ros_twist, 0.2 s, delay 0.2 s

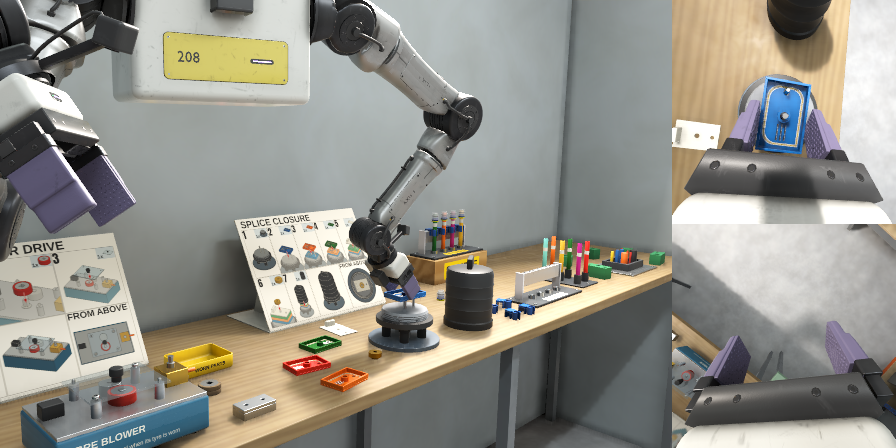R 545 -285 438, 34 46 -82, 88 -46 10, 94. L -107 494 133, -12 62 -77, 98 19 0, 56. Base. Camera 1092 -363 502, -86 48 -15, 49 87 1

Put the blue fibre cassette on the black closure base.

right_twist: {linear: {x: 0.000, y: 0.000, z: 0.000}, angular: {x: 0.00, y: 0.00, z: 0.00}}
right_gripper: {position: 0.094}
left_twist: {linear: {x: 0.001, y: 0.000, z: -0.021}, angular: {x: 0.00, y: 0.00, z: 0.00}}
left_gripper: {position: 0.050}
cmd_vel: {linear: {x: 0.000, y: 0.000}, angular: {z: 0.00}}
